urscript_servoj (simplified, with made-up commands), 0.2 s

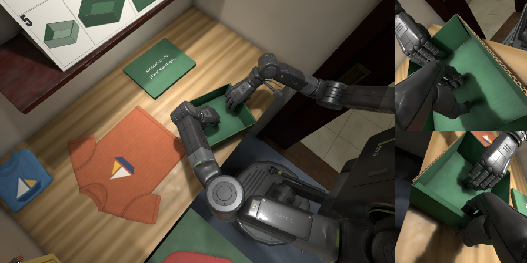R joints 35 13 -30 87 -132 86 144, 478 -67 30, -5 -9 -99, 36 93 -10, 13, tips 15 36 122, 20 64 124, 4 65 124, -12 64 121, -28 66 110. L joints 72 21 -90 51 119 -70 -92, 517 91 17, 0 0 -100, 36 93 0, 36, tips 15 -21 124, 21 -72 125, 4 -73 125, -13 -73 122, -27 -75 109. Torso joints 322. Base. Camera 368 413 857, 19 -31 -93, -76 -64 6
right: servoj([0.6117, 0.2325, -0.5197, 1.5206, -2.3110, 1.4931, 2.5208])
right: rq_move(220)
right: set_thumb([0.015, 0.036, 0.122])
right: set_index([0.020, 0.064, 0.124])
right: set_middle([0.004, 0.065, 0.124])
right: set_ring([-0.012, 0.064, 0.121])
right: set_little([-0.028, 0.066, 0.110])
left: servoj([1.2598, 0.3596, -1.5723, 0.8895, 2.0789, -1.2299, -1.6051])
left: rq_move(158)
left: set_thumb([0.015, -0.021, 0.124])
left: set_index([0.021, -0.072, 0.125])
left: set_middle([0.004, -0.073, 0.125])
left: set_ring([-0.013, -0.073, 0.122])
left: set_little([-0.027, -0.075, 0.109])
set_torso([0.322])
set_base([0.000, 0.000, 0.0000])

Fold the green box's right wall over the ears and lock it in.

right: servoj([0.6086, 0.2364, -0.5156, 1.5253, -2.3083, 1.4862, 2.5149])
right: rq_move(255)
right: set_thumb([0.020, 0.072, 0.102])
right: set_index([0.020, 0.041, 0.115])
right: set_middle([0.005, 0.054, 0.120])
right: set_ring([-0.012, 0.059, 0.119])
right: set_little([-0.028, 0.063, 0.109])
left: servoj([1.2375, 0.3518, -1.5758, 0.8645, 2.0764, -1.2262, -1.6314])
left: rq_move(168)
left: set_thumb([0.014, -0.023, 0.124])
left: set_index([0.021, -0.069, 0.125])
left: set_middle([0.004, -0.072, 0.125])
left: set_ring([-0.013, -0.072, 0.122])
set_base([0.000, 0.000, 0.0002])
